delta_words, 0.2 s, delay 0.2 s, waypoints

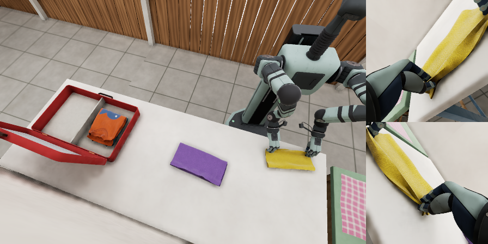R 516 1062 401, 2 97 -26, 2 -26 -97, 3, tips 12 29 106, 17 44 106, 1 44 107, -11 39 103. L 713 1063 377, -6 97 -25, 21 26 94, 2, tips 12 -30 105, 14 -46 106, 4 -44 106, -10 -39 103. Base. Camera 1082, 0 87 48, 100 0 0

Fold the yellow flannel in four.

R left 2 down 1 away 1 tipaway 0 close 3t504526489i499483493m502490495r500500500 L up 1 tipaway 0 close 2t503477491i503514494m500508496r500501500 B500501500
